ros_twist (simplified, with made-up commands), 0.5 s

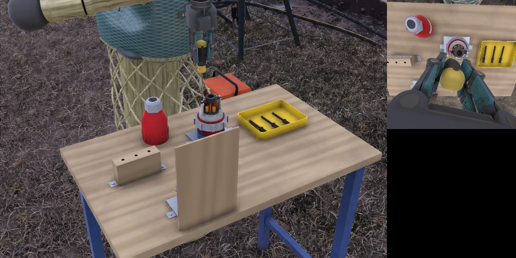R 610 -199 317, -3 2 -100, 34 94 1, 31. Base. Camera 1723 -943 913, -71 45 -54, 55 84 -2

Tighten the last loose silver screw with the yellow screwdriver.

twist: {linear: {x: 0.003, y: 0.002, z: 0.000}, angular: {x: 0.01, y: 0.01, z: -1.94}}
gripper: {position: 0.022}
cmd_vel: {linear: {x: 0.000, y: 0.000}, angular: {z: 0.000}}
